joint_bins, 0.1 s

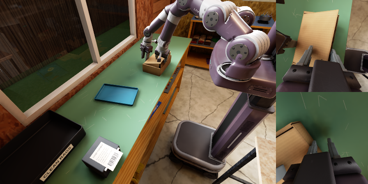R joints -4 76 -2 61 -1 37 -63, 625 -156 66, 14 -1 -99, 91 -38 13, 38. L joints -30 60 0 96 -86 -19 24, 476 -131 103, 17 -48 -86, -98 3 -22, 61. Torso joints 804. Base. Camera 203 791 648, 34 -65 -68, -90 -44 -4

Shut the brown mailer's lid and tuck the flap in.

128 128 128 129 128 128 128 103 130 134 123 122 103 119 155 163 128 128 128 128
